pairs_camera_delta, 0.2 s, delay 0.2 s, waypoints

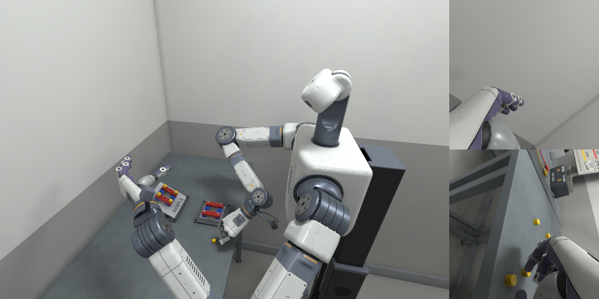R 2 350 952, -43 59 68, -61 35 -71, 15, tips 17 26 106, 18 68 108, 7 44 74, -10 40 66, -21 39 59. L -219 41 670, 19 -58 79, 97 21 -8, 96, tips 15 12 123, 21 -106 124, 4 -106 125, -13 -107 122, -28 -104 102. Camera 784, 0 -88 -48

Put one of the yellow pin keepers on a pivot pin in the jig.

R: position x=+0 y=+12 z=+8 rotation rx=-0.1 ry=+0.2 rz=+0.2 grip=+1 thumb thumb_x=+0 thumb_y=+0 thumb_z=+0 index index_x=+0 index_y=-1 index_z=+0 middle middle_x=+0 middle_y=+0 middle_z=+0 ring ring_x=+0 ring_y=+0 ring_z=+0 little little_x=+0 little_y=+0 little_z=+0 | L: position x=+0 y=+0 z=+0
